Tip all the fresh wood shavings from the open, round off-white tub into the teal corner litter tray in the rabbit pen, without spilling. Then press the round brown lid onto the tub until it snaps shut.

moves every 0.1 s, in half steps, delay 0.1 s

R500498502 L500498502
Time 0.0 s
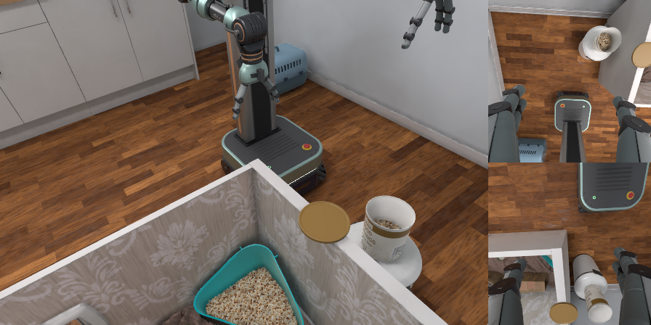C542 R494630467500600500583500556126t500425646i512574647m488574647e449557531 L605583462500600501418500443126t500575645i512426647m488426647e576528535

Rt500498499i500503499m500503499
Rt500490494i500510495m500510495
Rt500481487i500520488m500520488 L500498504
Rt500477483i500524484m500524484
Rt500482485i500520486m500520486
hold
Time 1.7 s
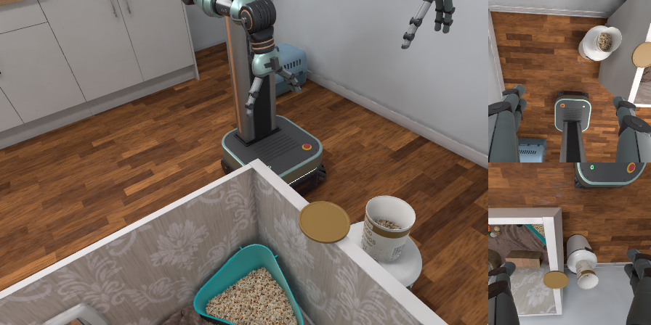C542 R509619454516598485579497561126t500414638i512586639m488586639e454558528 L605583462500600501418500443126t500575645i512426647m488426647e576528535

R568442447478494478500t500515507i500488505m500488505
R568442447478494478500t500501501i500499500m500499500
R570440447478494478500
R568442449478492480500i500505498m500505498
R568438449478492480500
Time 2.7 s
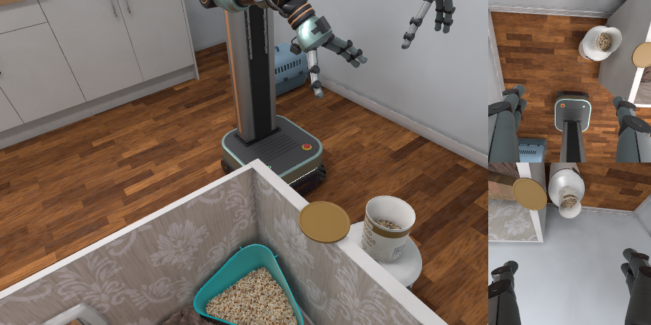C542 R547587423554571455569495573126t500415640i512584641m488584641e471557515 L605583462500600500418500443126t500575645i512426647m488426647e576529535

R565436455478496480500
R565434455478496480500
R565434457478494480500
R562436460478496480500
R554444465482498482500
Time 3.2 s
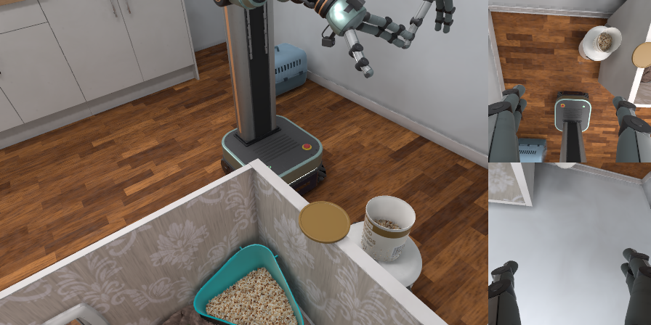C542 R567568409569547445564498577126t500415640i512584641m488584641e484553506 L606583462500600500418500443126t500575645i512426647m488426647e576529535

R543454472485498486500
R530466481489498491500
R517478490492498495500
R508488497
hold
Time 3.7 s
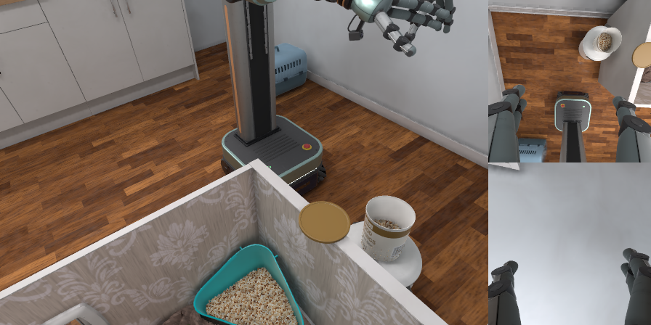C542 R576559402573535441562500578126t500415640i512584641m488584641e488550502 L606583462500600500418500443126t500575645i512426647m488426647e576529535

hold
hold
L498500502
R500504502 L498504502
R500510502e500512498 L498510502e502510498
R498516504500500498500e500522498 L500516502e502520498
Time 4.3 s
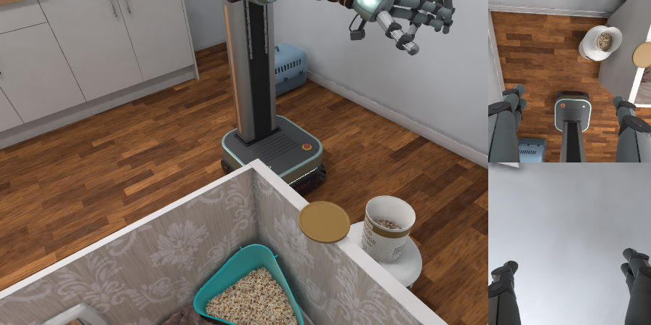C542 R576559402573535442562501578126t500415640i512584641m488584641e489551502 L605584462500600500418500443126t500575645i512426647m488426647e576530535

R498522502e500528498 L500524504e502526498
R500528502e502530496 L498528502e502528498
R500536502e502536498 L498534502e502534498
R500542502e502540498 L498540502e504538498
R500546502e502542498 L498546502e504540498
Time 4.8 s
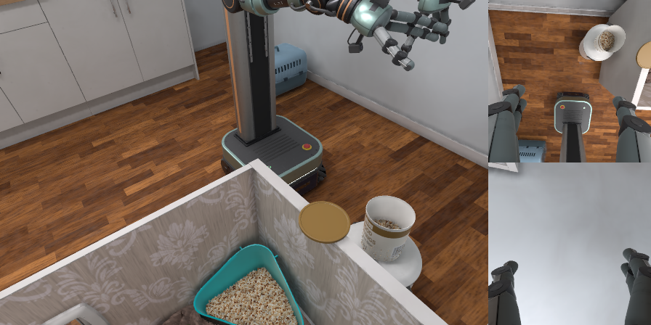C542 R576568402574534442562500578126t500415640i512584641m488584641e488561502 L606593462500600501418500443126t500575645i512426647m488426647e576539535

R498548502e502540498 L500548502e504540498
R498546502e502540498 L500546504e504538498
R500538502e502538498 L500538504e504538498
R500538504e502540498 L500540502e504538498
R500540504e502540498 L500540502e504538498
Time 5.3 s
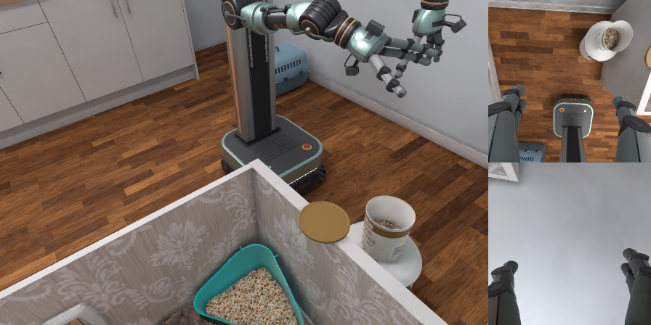C542 R576579402574534442562500578126t500415640i512584641m488584641e488570502 L605604462500600501418500443126t500575645i512426647m488426647e576548536

R500538502e502540498 L500536502e502538498
R500536502e502538496 L500536502e502538498
R500540502e502540498 L498540502e502538498
R500538502e502540498 L500540502e502538498
R500540502e502540498 L500540502e504540498
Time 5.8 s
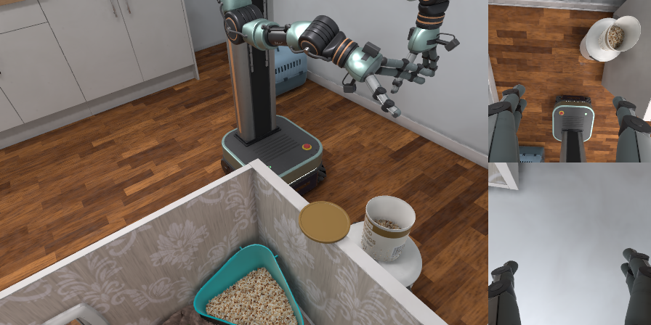C542 R576592402574534442562500578126t500415640i512584641m488584641e488583502 L605617462500600500418500443126t500575645i512426647m488426647e576562536

R500538502e502540498 L500540504e504540498
R498536502e502538498 L500536504e502538498
R498536502e502538498 L500536502e502538498
R500542502e502540498 L500540502e504538498
R500540502e502540498 L500540502e504538498
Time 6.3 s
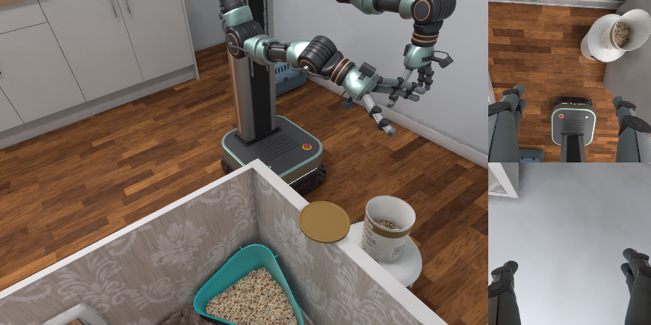C542 R576602402574534442562500578126t500415640i512584641m488584641e488592502 L606627462500600500418500443126t500575645i512426647m488426647e576571536

R500538502e502540498 L500540502e502538498
R500536502e502540498 L500538502e502538498
R500540502e502540498 L498540502e502540498
R500538502e502540498 L498538502e502540498
R500538502e502540498 L500538502e502540498
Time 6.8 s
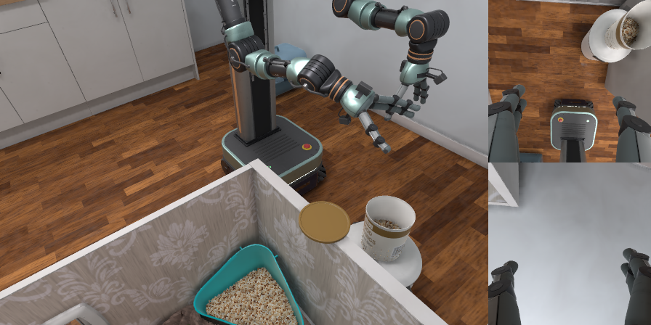C542 R576615402574534442562500578126t500415640i512584641m488584641e488606502 L605639462500600500418500443126t500575645i512426647m488426647e576584536

R500538502e502540498 L500538502e504538498
R500538502e502540498 L500538502e502538498
R500542502e502542498 L500542504e502540498
R500542502e502542498 L500542502e502540498
R500540502e502542498 L500542502e504540498
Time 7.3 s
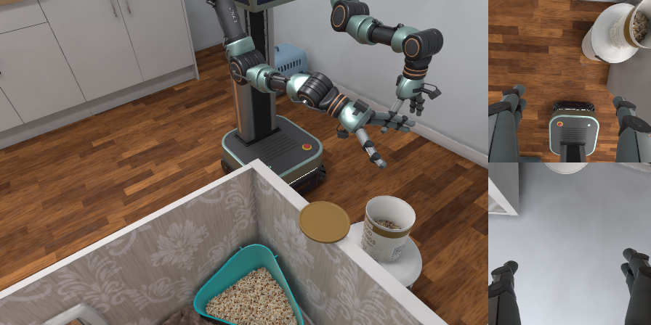C542 R576625402574534442562500578126t500415640i512584641m488584641e488615502 L605649462500600500418500443126t500575645i512426647m488426647e576594536

R498540502e502542498 L500540502e502540498
R498540502e502542498 L500540502e502540498
R500540502e502542498 L500540502e502540498
R500538502e502542498 L500540502e502540498
R500540502e502542498 L500540502e502542498
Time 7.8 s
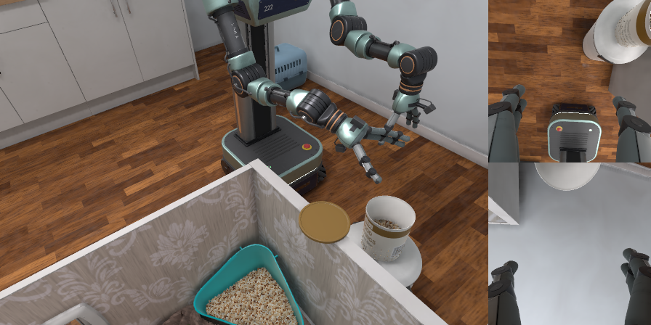C542 R576638402574534442562500578126t500415640i512584641m488584641e488629502 L605662462500600500418500443126t500575645i512426647m488426647e576608535

R500540502e502542498 L500540502e502542498
R500542502e502542498 L500542502e502542498
R500540502e502540498 L500540502e502540498
R500540502e502540498 L500540502e502540498
R500540502e502542498 L500540502e502542498
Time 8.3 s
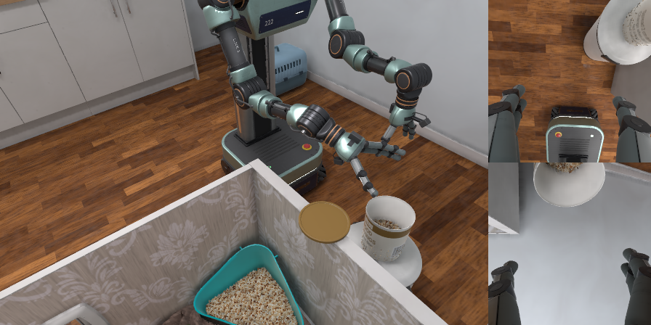C542 R576648402574534442562500578126t500415640i512584641m488584641e488639502 L606673462500600500418500443126t500575645i512426647m488426647e576617535

R500534502e502540498 L500534502e502540498
R500526502e502538496 L500526502e500538498
R500518502e502528496 L498520502e500528498
R500512500e502516498 L498514502e502516498
R500506500e502506498 L500506502e502506498
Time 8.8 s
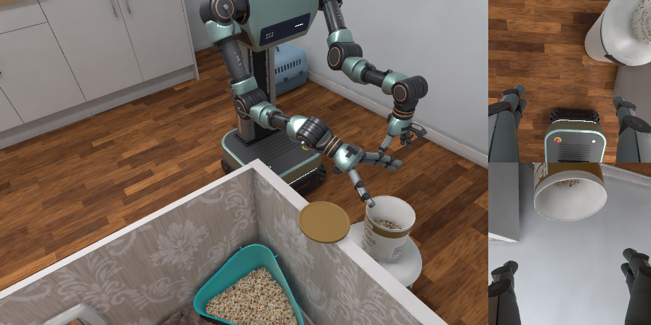C542 R576657402574534442562500578126t500415640i512584641m488584641e489650502 L605682462500600501418500443126t500575645i512426647m488426647e576628535

L500502502
hold
hold
hold
R498506502e502508500 L500506502e502506498
R498522502e502522500 L500522502e502520498
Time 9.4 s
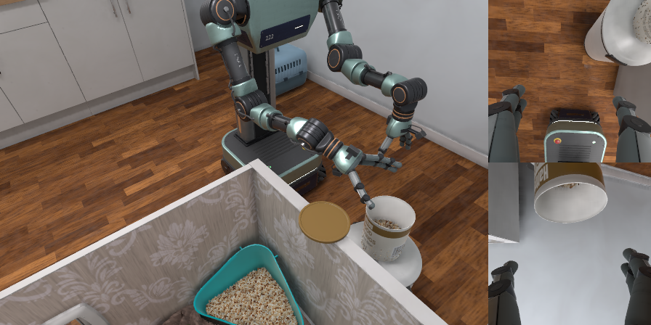C542 R576659402574534442562500578126t500415640i512584641m488584641e489651501 L605683462500600500418500443126t500575645i512426647m488426647e576629535

R500534502e502534500 L500534502e502534498
R500534502e502536498 L500534500e502536498
R500524502e502526498 L500524502e502526498
hold
hold
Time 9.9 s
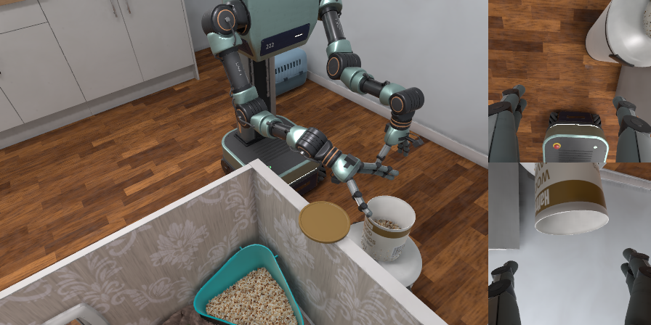C542 R576666402574534442562500578126t500415640i512584641m488584641e488658502 L606691462500600501418500443126t500575645i512426647m488426647e576636535

hold
hold
hold
R504512498
R507530495
R513552491
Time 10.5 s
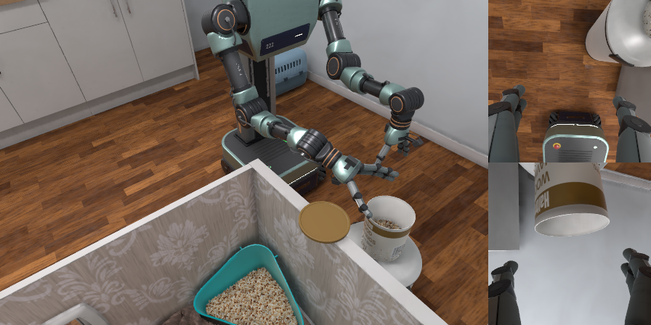C542 R577668402574534442562500578126t500415640i512584641m488584641e489658501 L605691462500600500418500443126t500575645i512426647m488426647e576636535

R515566490
R517572490
R517570488t500506504i500496503m500496503
R515562490i500495503m500495503
R513552491t500505503i500495503m500495503
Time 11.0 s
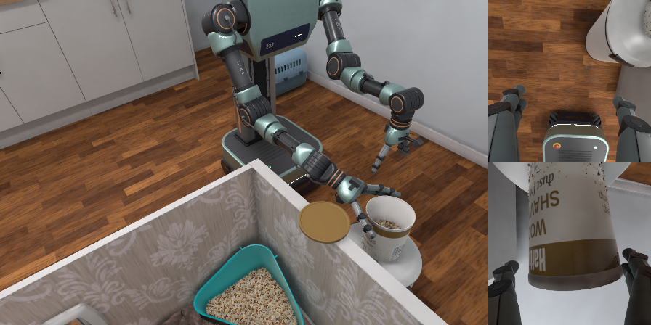C542 R581686398574534442562500578126t500417641i512582642m488582642e492655498 L606691462500600500418500443126t500575645i512426647m488426647e576636535

R511540495t500505502
R506524497t500501500i500498501m500498501
R502510498t500503501i500497501m500497501
R500502500t500507503i500493503m500493503
Rt500499500i500499501m500499501
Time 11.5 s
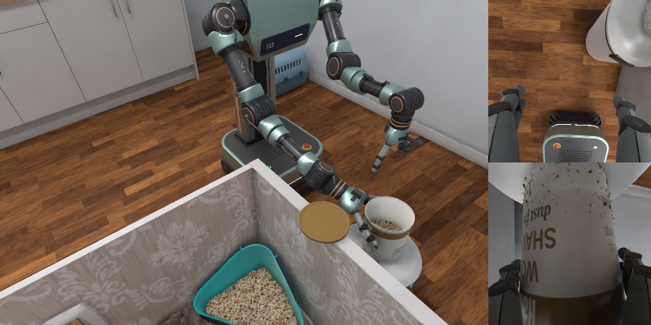C542 R583695397574534442562500578126t500424645i512576645m488576645e495651493 L606691462500600500418500443126t500575645i512426647m488426647e576636535

Rt500501501i500499501m500499501
Rt500497499i500493501m500497501
Ri500496501m500501500
Ri500495501
Ri500495500
hold
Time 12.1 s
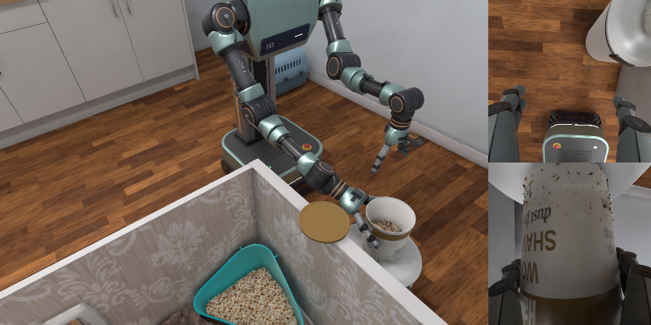C542 R583695397574534442562500578126t500423644i512568647m488577645e495651493 L606691462500600500418500443126t500575645i512426647m488426647e576636535

Ri500496500
Rt500506503m500495502
Rt500514505i500493502m500489504
Rt500520506i500487503m500484505
R500494502t500519505i500483504m500485504
R500484502t500517504i500481504m500487504
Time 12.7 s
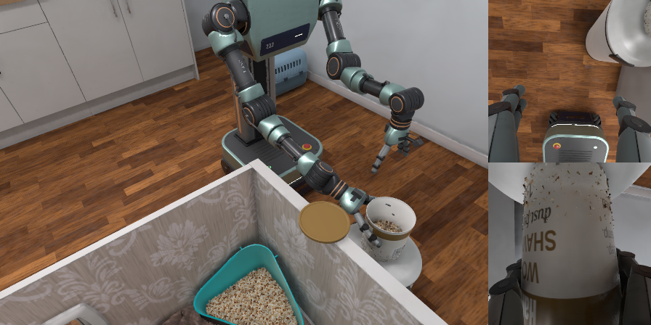C542 R583694397574534442562500578120t500431647i512566647m488570648e495651493 L606691462500600500418500443126t500575645i512426647m488426647e576636535

R500466502i500481503
R500440502i500481503
R498420502500498502500
R494418499499494506500
R490428497499490508500
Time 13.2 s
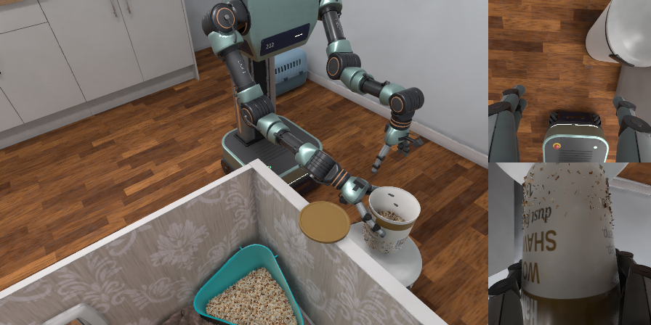C542 R583680397574536443561501580118t500432647i512565647m488569648e494653495 L606691462500600500418500443126t500575645i512426647m488426647e576636535

R490444497501490508500
R492462499501492506500
R496480502
hold
R500496502498500500500
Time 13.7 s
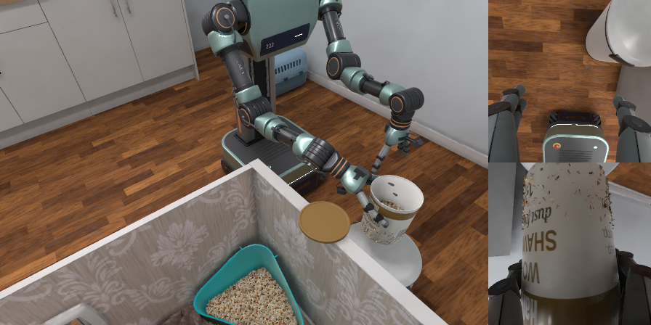C542 R581672396575539448556503583118t500432647i512565647m488569648e492653493 L606691462500600501418500443126t500575645i512426647m488426647e576636535

hold
hold
hold
hold
hold
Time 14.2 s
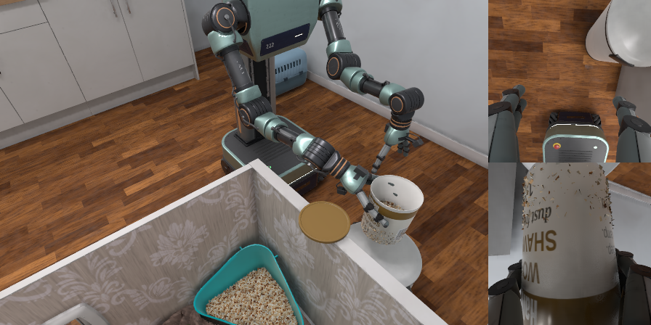C542 R581671396575539447556504583118t500432647i512565647m488569648e492653493 L606691462500600500418500443126t500575645i512426647m488426647e576636535

Rt500513503i500480503
hold
R500492502
R498476502502498504500
R494456503501494508500m500492502
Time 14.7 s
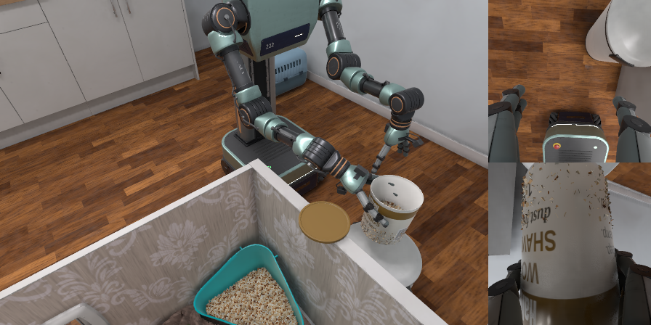C542 R581671397575539448556504583118t500431647i512564648m488568649e492653493 L606691462500600501418500443126t500575645i512426647m488426647e576636535

R485430505503492512500
R477412506504490517500
R467400507504488521500
R453402507504488523500
R433414503503490526500
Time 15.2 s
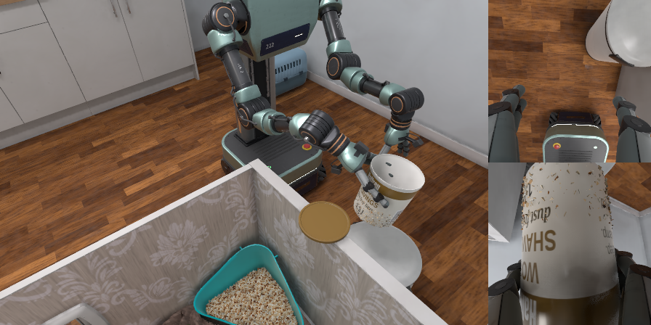C542 R575650398573552456547509588117t500431647i512564648m488567648e492649487 L606691462500600501418500443126t500575645i512426647m488426647e576636535

R418434499505492529500
R404450494505492531500
R397464489503492530500
R397478487503494528500
R395488487503494528500
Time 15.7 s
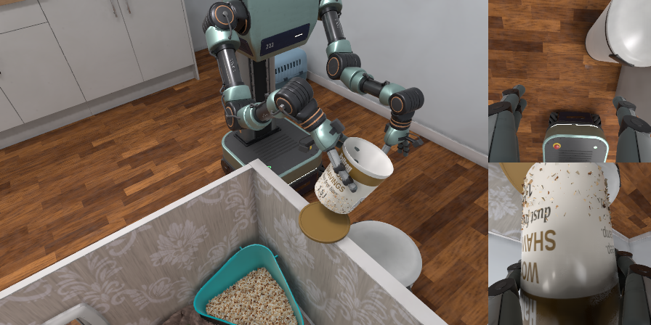C542 R548637396558573463537517591117t500431647i512564648m488567648e479640472 L605691462500600501418500443126t500575645i512426647m488426647e576636535

R393496487503494528500
R397506487503494526500
R399520487503496526500
R403534488503496524500
R407546488504496523500
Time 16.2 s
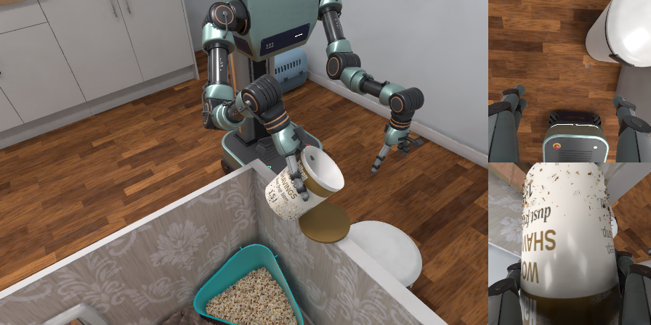C542 R519641393540586468527522594117t500431647i512564648m488567648e461635467 L605691462500600500418500443126t500575645i512426647m488426647e576636535

R409554488504498523500
R412560491506498523500i500480503m500494502
R420562492506496521500
R424572492504496519500
R428578492504498519500
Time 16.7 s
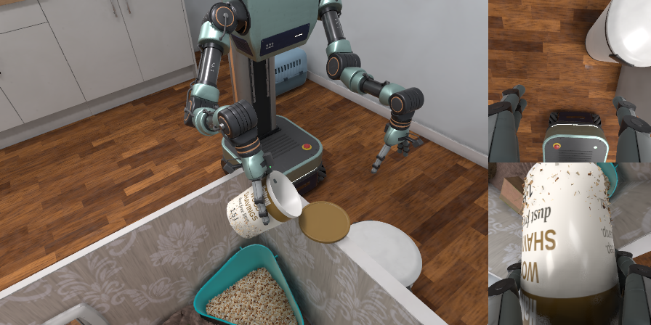C542 R498657390526593473520522595118t500431647i512564648m488568648e450635469 L605691462500600500418500443126t500575645i512426647m488426647e576636535

R438580496504498519500
R442586496504496519500
R446588498504496517500
R450588499504498517500
R450592501504498517500 L500498502
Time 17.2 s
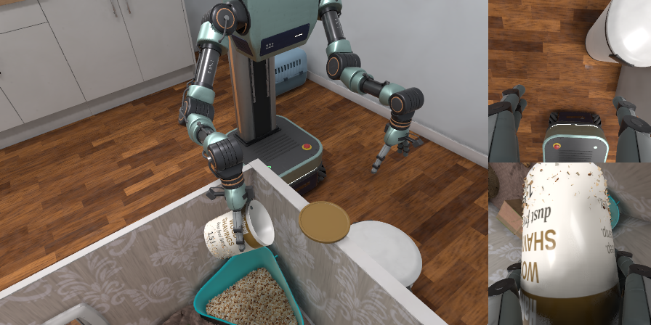C542 R479684388510597479513520597118t500431647i512564648m488568648e445639474 L605691462500600500418500443126t500575645i512426647m488426647e576636535

R452590501504496519500
R454590501504494519500
R456590501504494521500
R453592503503494526500
R457584504503492528500t500513503i500479503
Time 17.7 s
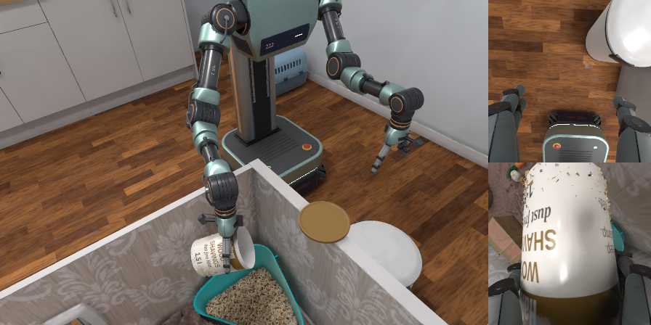C542 R466710388493598484505517598118t500431647i512564648m488568648e452642475 L605691462500600500418500443126t500575645i512426647m488426647e576636535

R465568504503492532500
R474548503502490534500 L500498502
R486522503501490532500
R494504501501490528500
R496494500501492526500
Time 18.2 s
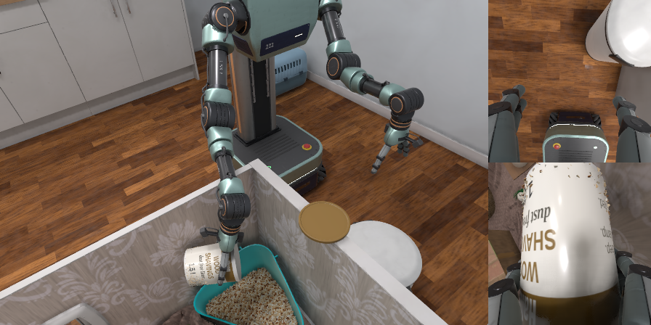C542 R459722389469594485493514599118t500431647i512564648m488568648e462641472 L605691462500600501418500443126t500575645i512426647m488426647e576636535

R498490500499492526500
R498486502497492524500
R497484506500494522500
R495480506500496522500
R496476504498496522500
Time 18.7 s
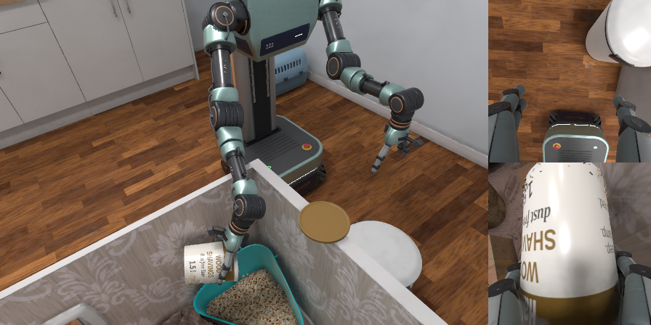C542 R458720389449584483483510598118t500431647i512564648m488568648e470641471 L605691462500600501418500443126t500575645i512426647m488426647e576636535

R494472501498496522500
R494466503500498522500
R496458502500500522500
R496452500500502522500
R498446500502502522500
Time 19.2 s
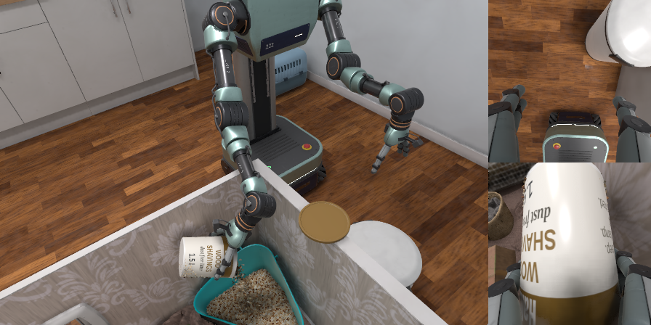C542 R456712389435574481479507598118t500431646i512564648m488568648e473641472 L605691462500600501418500443126t500575645i512426647m488426647e576636535

R498444502502504522500t500519503i500485501m500487502
R502440502500504522500
R504440502500506520500
R508442505500506520500
R510440505500504522500
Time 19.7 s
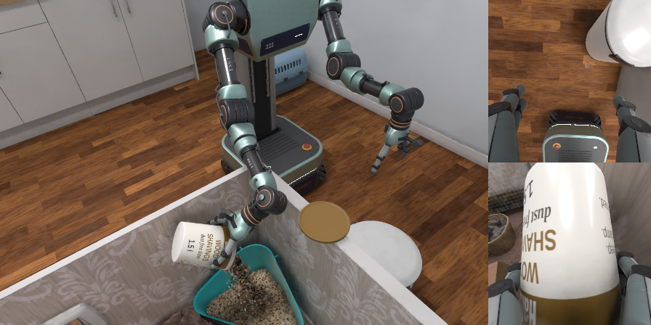C542 R456696388420559485483502599115t500433646i512564647m488566648e479637470 L605691462500600501418500443126t500575645i512426647m488426647e576636535

R513442507500504522500
R513444507498504518500
R511456507499504514500
R507470507499502510500
R504484504
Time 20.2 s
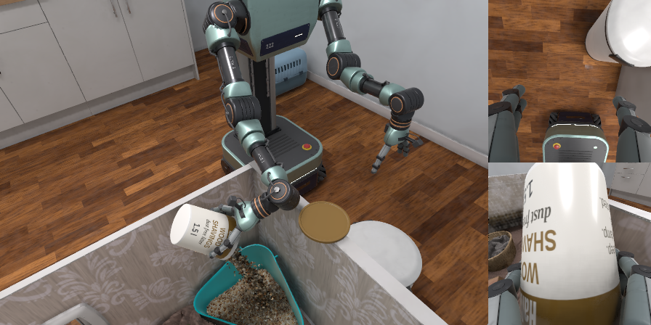C542 R459683389412546487486500599115t500433646i512564647m488566648e483636469 L605691462500600501418500443126t500575645i512426647m488426647e576636535

R502494504
Ri500483503m500489503
hold
hold
hold
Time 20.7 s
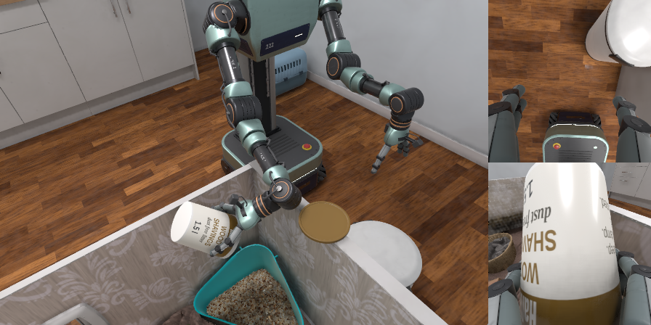C542 R459683390412546487486500599115t500433646i512565647m488566648e483636469 L605691462500600501418500443126t500575645i512426647m488426647e576636535

hold
R498494504
R497492506
hold
hold
